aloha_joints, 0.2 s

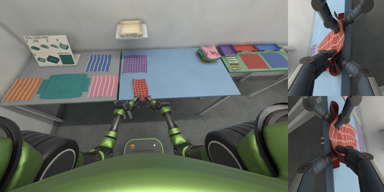R joints -11 -8 91 22 -66 -18, 529 -46 776, 74 51 -44, 51 -1 86, 0, tips 0 -7 143, 12 8 145, -12 9 145. L joints -13 -7 90 22 -63 -20, 532 33 779, 75 -53 -40, -47 1 -88, 0, tips 0 6 143, 12 -6 145, -12 -8 145. Torso joints 646. Base. Camera 97 -3 1634, 48 -2 -88, -4 -100 0
[-0.219, -0.128, 1.575, 0.380, -1.097, -0.343, 0.00, 0.000, 0.006, 0.143, 0.012, -0.006, 0.145, -0.012, -0.008, 0.145, -0.191, -0.133, 1.590, 0.383, -1.150, -0.323, 0.00, 0.000, -0.007, 0.143, 0.012, 0.008, 0.145, -0.012, 0.009, 0.145, 0.646, 0.000, 0.000, 0.000]

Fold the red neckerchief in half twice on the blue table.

[-0.219, -0.128, 1.575, 0.380, -1.097, -0.343, 0.00, 0.000, -0.008, 0.136, 0.012, 0.005, 0.140, -0.012, 0.004, 0.140, -0.191, -0.133, 1.590, 0.383, -1.149, -0.323, 0.00, 0.000, -0.004, 0.142, 0.012, 0.005, 0.144, -0.012, 0.007, 0.144, 0.646, 0.000, 0.000, 0.000]
